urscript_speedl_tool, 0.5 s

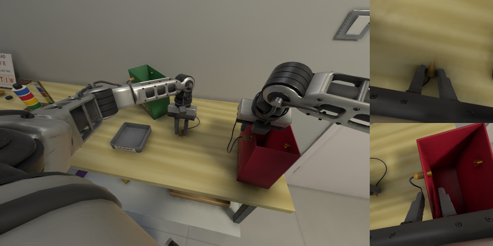R 200 316 309, 12 91 39, 96 0 -28, 30. L -17 459 427, -8 95 -30, -97 0 24, 26. Base. Head 33 44. Camera 474, 0 69 73, 100 0 0

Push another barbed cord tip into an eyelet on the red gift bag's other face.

speedl(in_tool([0.000, 0.000, 0.000, 0.00, 0.00, 0.00]), a=5) # right
rq_move(255) # right
speedl(in_tool([0.000, 0.000, 0.000, 0.00, 0.00, 0.00]), a=5) # left
rq_move(254) # left
set_base([0.000, 0.000, 0.000])
set_head([0.00, 0.00])
